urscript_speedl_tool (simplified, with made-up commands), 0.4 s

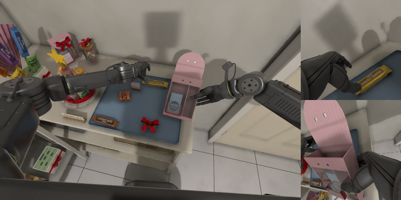R 159 467 324, -92 35 -17, 18 78 60, 42, tips 13 11 105, 17 66 105, 3 66 106, -11 66 102, -23 61 92. L -15 533 510, 29 93 23, -24 30 -92, 31, tips 12 -9 105, 13 -69 105, 5 -37 63, -8 -34 56, -18 -33 50. Base. Head 3 56. Camera 631, 0 83 56, 100 0 0

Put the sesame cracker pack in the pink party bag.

right: speedl(in_tool([0.000, 0.000, 0.000, 0.00, 0.00, 0.00]), a=5)
right: rq_move(168)
right: set_thumb([0.000, 0.000, 0.000])
right: set_index([0.000, 0.000, 0.000])
right: set_middle([0.000, 0.000, 0.000])
right: set_ring([0.000, 0.000, 0.000])
right: set_little([0.000, 0.000, 0.000])
left: speedl(in_tool([-0.043, -0.030, 0.066, -0.56, -0.05, -0.22]), a=5)
left: rq_move(158)
left: set_thumb([0.000, 0.000, 0.000])
left: set_index([0.000, 0.000, 0.000])
left: set_middle([0.000, 0.000, 0.000])
left: set_ring([0.000, 0.000, 0.000])
left: set_little([0.000, 0.000, 0.000])
set_base([0.000, 0.000, 0.000])
set_head([0.00, 0.00])
